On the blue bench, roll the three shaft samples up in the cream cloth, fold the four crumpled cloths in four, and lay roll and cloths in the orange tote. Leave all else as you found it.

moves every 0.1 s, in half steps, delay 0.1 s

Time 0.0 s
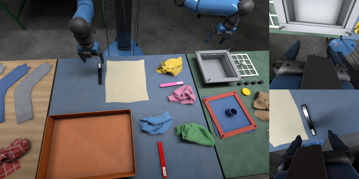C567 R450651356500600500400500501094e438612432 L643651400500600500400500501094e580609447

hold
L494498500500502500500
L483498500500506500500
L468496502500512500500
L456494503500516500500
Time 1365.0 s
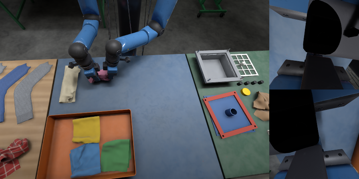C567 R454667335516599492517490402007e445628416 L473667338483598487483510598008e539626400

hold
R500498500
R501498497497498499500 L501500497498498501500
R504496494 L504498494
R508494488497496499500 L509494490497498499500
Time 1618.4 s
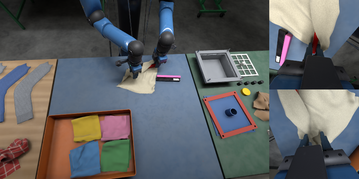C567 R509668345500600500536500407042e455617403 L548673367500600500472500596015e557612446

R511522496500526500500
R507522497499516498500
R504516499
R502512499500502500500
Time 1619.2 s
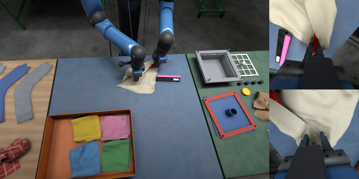C567 R512675344500600500516500401042e457617402 L548673367500600500472500596015e557612446

hold
hold
hold
hold
R501498502500500500490
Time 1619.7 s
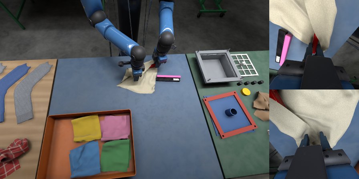C567 R512675344500600500516500401039e457617402 L548673367500600500472500596015e557612446

R501498502500500500490
hold
hold
R500500500500500500490
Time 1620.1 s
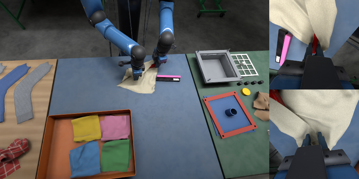C567 R512674344500600500516500401029e457617402 L548673367500600500472500596015e557612446

R501500502500500500490
R499500503500500500491
R499500503500500500491
R499500503500500500495
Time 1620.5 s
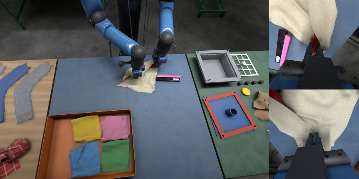C567 R512675345500600500516500401010e457617402 L548673367500600500472500596015e557612446

R499500503500500500495
R499500503500500500495
hold
R501498502
hold
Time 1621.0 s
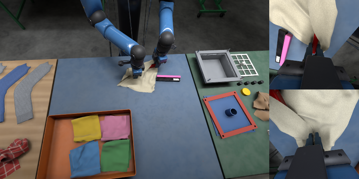C567 R512675345500600500516500401010e456617403 L548673367500600500472500596015e557612446

R501500502
hold
hold
hold
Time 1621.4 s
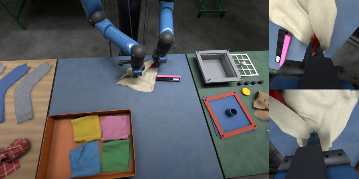C567 R512675345500600500516500401002e456617403 L548673367500600500472500596015e557612446

hold
R498496501
R497490503
R495482504
R496478506
R494476507
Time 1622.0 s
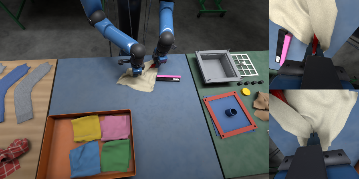C567 R511672346500600500516500401002e456617403 L548673367500600500472500596015e557612446

R493476509
R491478510
R488480513
R487482516
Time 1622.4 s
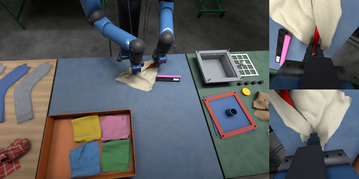C567 R510667348500600500516500401002e454618405 L548673367500600500472500596015e557612446

R487484516
R489484515
R489482515
R492486512
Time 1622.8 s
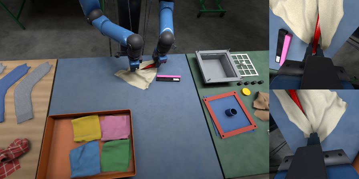C567 R507664351500600500516500401002e452618407 L548673367500600500472500596015e557612446

R494492507
R497496503
R498498501
hold
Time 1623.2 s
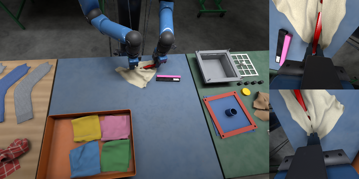C567 R506662353500600500516500401002e451618409 L548673367500600500472500596015e557612446

hold
hold
hold
hold
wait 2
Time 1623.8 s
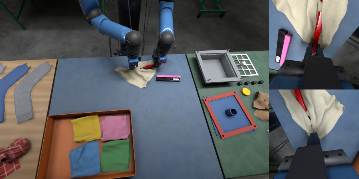C567 R506662353500600500516500401002e451618409 L548673367500600500472500596015e557612446

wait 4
R496502500
R493504499
R488508496
R483512496
R481514495
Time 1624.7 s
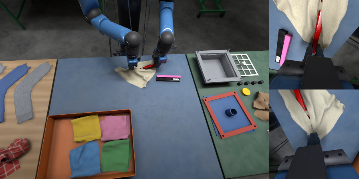C567 R504663352500600500516500401002e449618410 L548673367500600500472500596015e557612446

R480512493
R478508494
R475504493 L503500501
R475502493
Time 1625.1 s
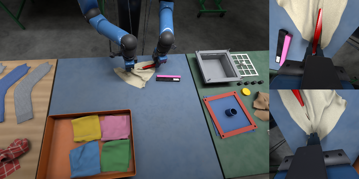C567 R499665351500600500516500401002e448618411 L548673367500600500472500596015e557612446

R475502493
R475500491
R475500491
R475500491
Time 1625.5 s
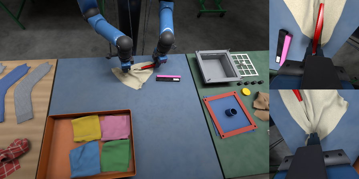C567 R495666350501600500516500401002e447619412 L548673367499600499472500596015e557612446

R475500491
R475500491
R475500493
R475500493
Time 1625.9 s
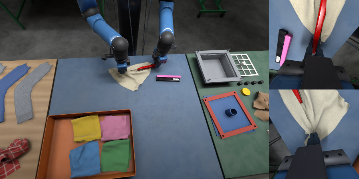C567 R490666348500600500516500401002e446619413 L548673367500600500472500596015e557612446

R475500493
R477500492
R477502492
R477502492
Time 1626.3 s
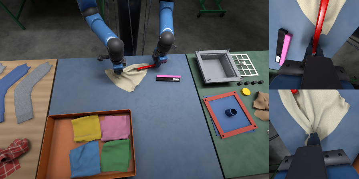C567 R485666346500600500516500401002e445619414 L548673367500600500472500596015e557612446

R477502492
R478500494
R478500494
R477500492
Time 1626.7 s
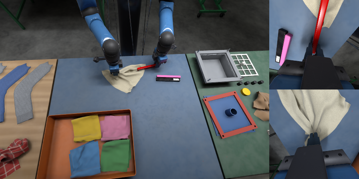C567 R480667344500600500516500401002e445619415 L548673367500600500472500596015e557612446

R477502492
R483502496
R488500498
hold
